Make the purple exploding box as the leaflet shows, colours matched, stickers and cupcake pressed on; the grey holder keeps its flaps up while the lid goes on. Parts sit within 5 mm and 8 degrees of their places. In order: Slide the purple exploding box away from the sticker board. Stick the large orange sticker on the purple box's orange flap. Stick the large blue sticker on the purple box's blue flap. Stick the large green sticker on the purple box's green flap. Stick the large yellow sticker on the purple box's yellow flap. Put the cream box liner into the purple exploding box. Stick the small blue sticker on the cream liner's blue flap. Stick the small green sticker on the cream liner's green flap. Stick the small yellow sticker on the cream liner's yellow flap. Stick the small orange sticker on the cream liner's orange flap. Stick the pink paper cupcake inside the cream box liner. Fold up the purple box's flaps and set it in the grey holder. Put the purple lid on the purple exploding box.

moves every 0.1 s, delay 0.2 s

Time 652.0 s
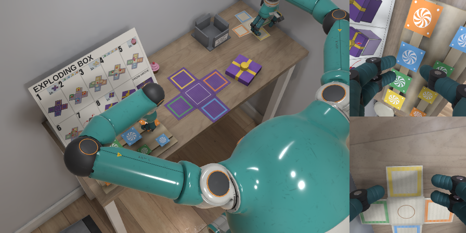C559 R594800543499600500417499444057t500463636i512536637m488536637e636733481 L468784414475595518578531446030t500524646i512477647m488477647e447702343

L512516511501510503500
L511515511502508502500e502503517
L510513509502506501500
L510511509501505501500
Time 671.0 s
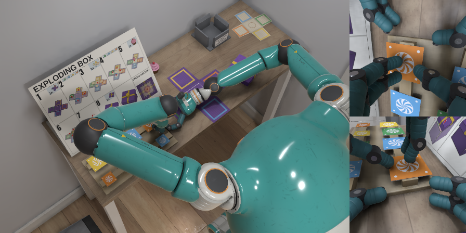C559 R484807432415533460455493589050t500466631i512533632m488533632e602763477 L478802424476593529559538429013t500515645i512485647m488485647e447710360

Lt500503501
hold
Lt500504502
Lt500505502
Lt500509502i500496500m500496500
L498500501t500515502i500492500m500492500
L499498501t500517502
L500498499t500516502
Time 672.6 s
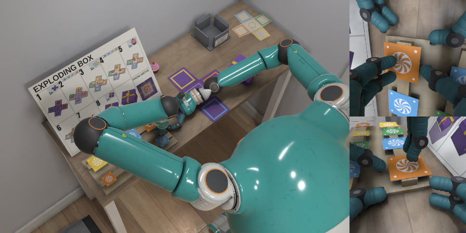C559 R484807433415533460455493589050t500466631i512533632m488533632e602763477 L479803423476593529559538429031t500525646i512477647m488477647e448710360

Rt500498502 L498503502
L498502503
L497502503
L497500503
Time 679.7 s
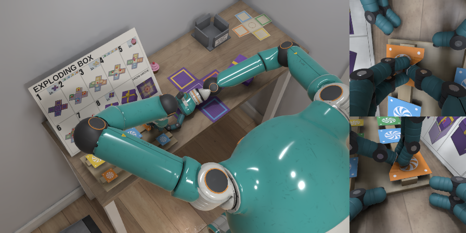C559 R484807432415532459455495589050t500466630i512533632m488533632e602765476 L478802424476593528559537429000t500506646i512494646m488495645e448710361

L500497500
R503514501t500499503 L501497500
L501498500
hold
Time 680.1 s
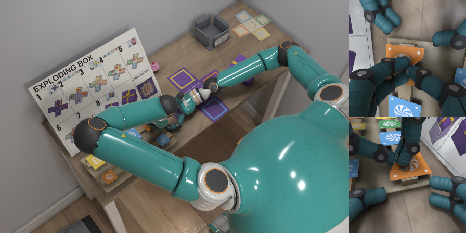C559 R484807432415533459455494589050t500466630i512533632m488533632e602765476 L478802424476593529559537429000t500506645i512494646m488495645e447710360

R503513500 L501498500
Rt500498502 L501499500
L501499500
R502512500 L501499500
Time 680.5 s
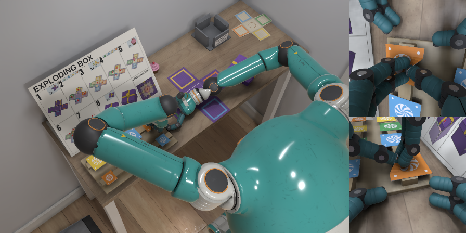C559 R484807432415533459455494589050t500466631i512533632m488533632e602765476 L478803424476593529559538429000t500506645i512494646m488495645e447710360

hold
L501499500
hold
hold
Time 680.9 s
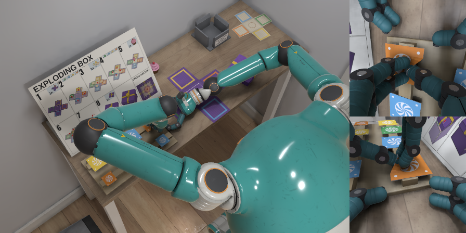C559 R484807432415533459455494589050t500466631i512533632m488533632e602764476 L478803424476593529559538429000t500506645i512494646m488495646e447711360

hold
R501508500501500500500t500497502 Lt500477487i500516492m500515492
R500505500500500500500 Lt500492497i500506498m500505498
R500504500 Lt500501500i500499500m500499500
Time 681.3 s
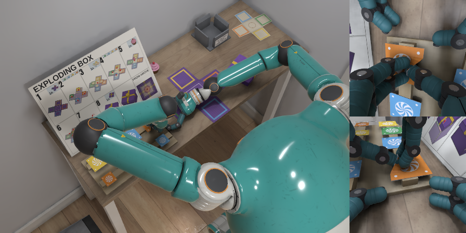C559 R484807432415533459455494589050t500467631i512533632m488533632e602764476 L478803424476593529559538429000t500506645i512494646m488495646e447711360

Lt500502500i500498500m500498500
Rt500498501 Lt500502499i500496500m500497500
R500504499 Lt500502499i500495500m500495500
L502500497t500505498i500494500m500494500
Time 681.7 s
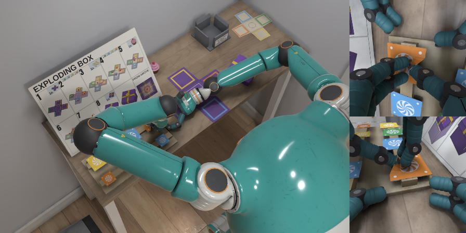C559 R484807433415533459455494589051t500466632i512533632m488533632e603765476 L477803424476592530559538429000t500511647i512493646m488493646e447711360

L503498496t500505498i500495500m500495500
L504494495m500496501
L504490494499500499500t500500498i500498501e501492495
Rt500501500 L502488494500501495500t500496497e499490485
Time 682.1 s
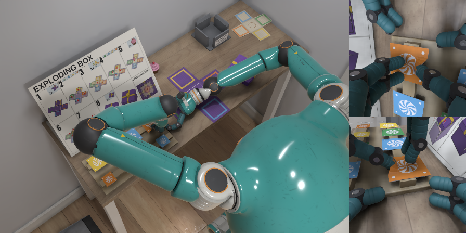C559 R484807432415533459455494589052t500464632i512533632m488533632e602765476 L478802424475592530559539429015t500519647i512487646m488488646e447710360

R500506501t500503500 L500488494500502490500t500494497
R500505502t500504500 L497490493500502486500t500491496
R502503503t500505500 L495493492500503484500t500490496
R507499507t500506499 L493496492500503483500t500488496
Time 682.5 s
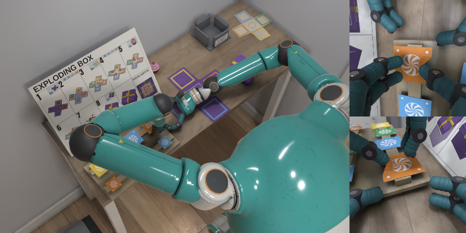C559 R484805432415532458455495589054t500462632i512533632m488533632e602764476 L477798423484594531561534428020t500523647i512486647m488486647e446708354

R512493510t500507499 L492497492500503482500t500488496
R513484508504499497500t500502499 L492499493501503482500t500493497
R513484506507499492500t500499500 L492500494501502483500t500496498
R511486503509500489500 L492500495501502484500t500498499
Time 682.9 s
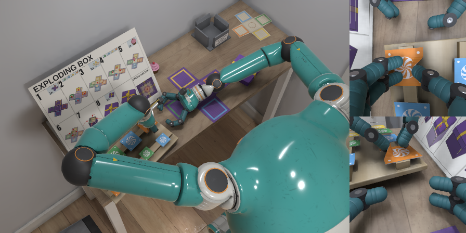C559 R487803435415534459455494589048t500468631i512533632m488533632e604761478 L474796421509594534564520426010t500513644i512486647m488486647e444709339

R510491501510500488500e469418494 L492500496502503485500t500499500
R509492501511500487500e468427484 L492500496502503484500t500500501
R509493500511499485500e467429475 L493499496502503484500t500501501e499507495
R509493499512499485500e466431467 L495499497502502489500t500501501e500504495
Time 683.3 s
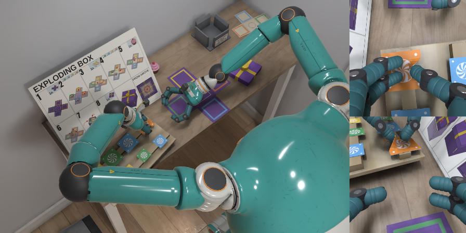C559 R492798436422552465453489588050t500466631i512533632m488533632e596728480 L471795419532588536565507425009t500512643i512486647m488486647e443713331

R508493499512500485500 L497499499501501495500t500502501e499504497
R508493499512500485500 L500500499
R508492498512499485500
R509493498512499485500 Lt500501500
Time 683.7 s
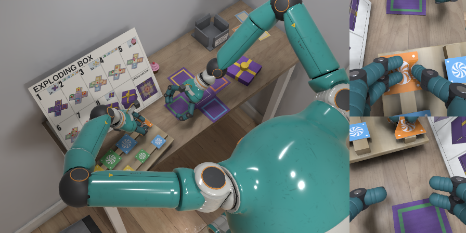C559 R496795436436573476450484585050t500466631i512533632m488533632e582699467 L469795418544582537564500423011t500514645i512486647m488486647e442716329

R508493498512500485500e480470456
R508494498512500485500e484478462
R508494498512500485500e488485470
R508493498512499485500e491490476
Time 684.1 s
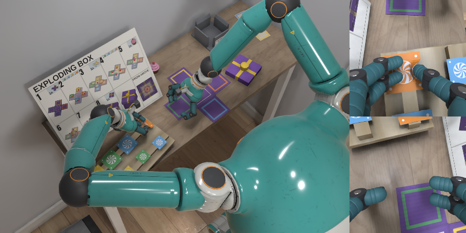C559 R500793435454588490445481581050t500466631i512533632m488533632e573683448 L469795418544582537564500423013t500516646i512486647m488486647e442716329

R507494498512499485500e492495482
R507494498512500485500e492499488
R507494498511500486500e492502492
R505496498508499490500e494503496
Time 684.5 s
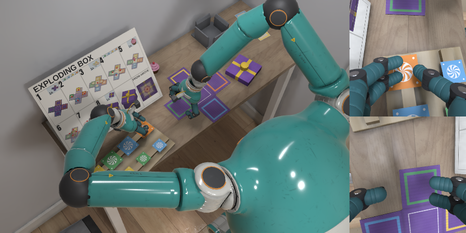C559 R504790435475597507440479577050t500466631i512533632m488533632e568678437 L469795418544582537564500423013t500515645i512486647m488486647e442716328

hold
hold
hold
hold
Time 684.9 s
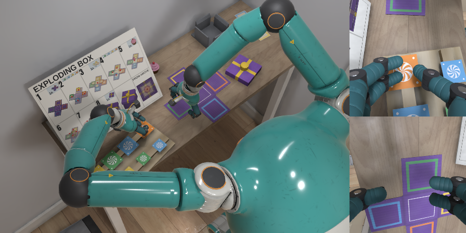C559 R506789434486598516437479575050t500466631i512533632m488533632e566679435 L469795418544582537564500423013t500515645i512486647m488486647e442716328

R500500500
L500500499
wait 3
Rt500497503i500503503m500502503
Rt500488510i500513511m500513511
Rt500474515i500528515m500528515
Rt500469511i500530511m500530511
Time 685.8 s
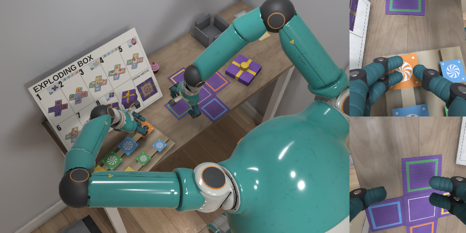C559 R506789434486598516437479575051t500465632i512534633m488534633e566679435 L469795418544582537564500423013t500515645i512486647m488486647e442716328

Rt500476505i500525504m500525504
Rt500486500
Rt500491499i500507499m500507499
Rt500495499
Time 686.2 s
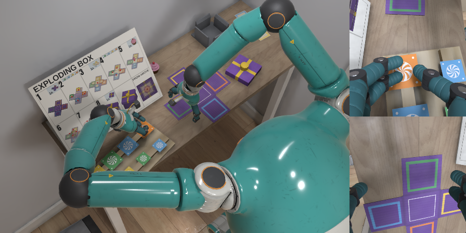C559 R506789434486598516437479575116t500433647i512567647m488567647e566679435 L469795418544582537564500423013t500515645i512486647m488486647e442716328

Rt500499500i500499500m500499500 Lt500499500i500502500m500502500
R498500500t500512500i500490500m500490500 L498501497t500495500i500506500m500505500
R495501499501500501500i500488500m500488500e497503500 L495501492m500505500
R493502498502500501500t500510499i500489499m500489499e496504501 L494501489t500495500i500506500m500505500
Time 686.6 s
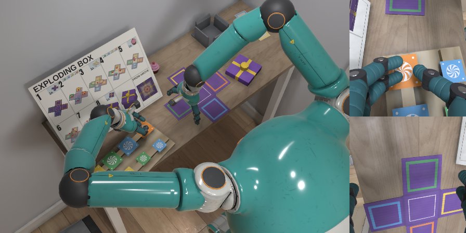C559 R506789434486598516437479575126t500425646i512573647m488573647e566679435 L469795418544582537564500423012t500515645i512486647m488486647e442716328

R492501498502500501500t500507499i500489499m500489499e495505501 L493502489t500495500i500506500m500506500
R492501499t500506500i500488500m500488500e496505501 L493503490t500495500m500505500
R492502499501500501500t500506500i500487500m500487500e496505501 L494504491t500499499i500502499m500502499
R492502499502500501500t500506500i500487501m500487501e496505501 L496506494t500493497i500506497m500506497
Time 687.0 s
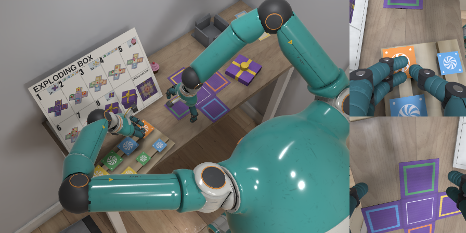C559 R504789434485597518437477574102t500439646i512558646m488558646e564680435 L467796414544582537564500423000t500509645i512493647m488492647e443716324

R492500498502500502500t500507500i500488500m500488500e497505502 L498509497t500487494i500512495m500511495
R493501498t500508500i500488500m500488500e497505502 L500511499t500480489i500516492m500516492
R493501499501500501500t500509500i500488500m500488500e497505501 L500510500t500486493i500512495m500511495
R492501499501500501500t500509500i500488500m500488500e496505501 L500508501t500493497i500506497m500506498
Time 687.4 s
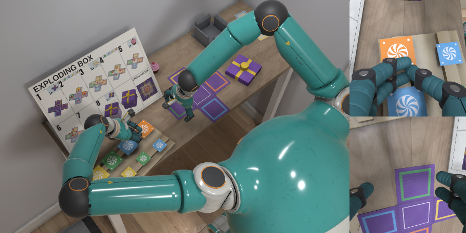C559 R500790433484597520438474574079t500447646i512543647m488543647e563683436 L465798411544582537564500423000t500505644i512497646m488497645e443717323

R492501499502500501500t500510500i500488500m500488500e496506501 L500507500t500501500i500501500m500500501
R492501499502500502500t500509500i500495500m500495500e496505501 L500505500t500501500i500499500m500499500
R493502498t500512500i500495500m500495500e496506502 L500505500
R492501498501500501500t500512500i500496500m500496500e496506501 L501505501
